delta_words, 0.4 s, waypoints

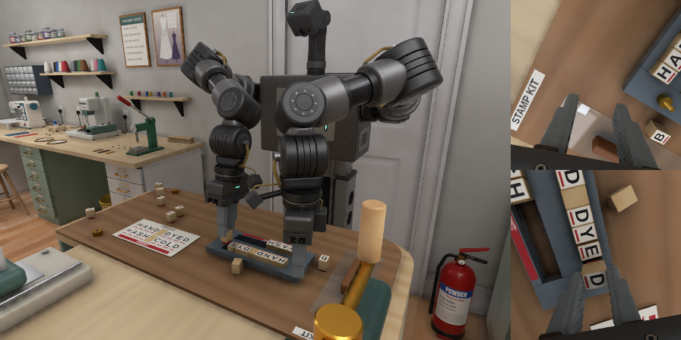R -75 358 666, -8 99 -13, -52 -15 -84, 23. L 75 346 505, 0 100 0, 23 0 97, 36. Base. Camera 433, -1 30 95, 100 2 0

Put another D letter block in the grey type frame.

R right 1 down 11 near 1 close 4 L right 0 B500500500
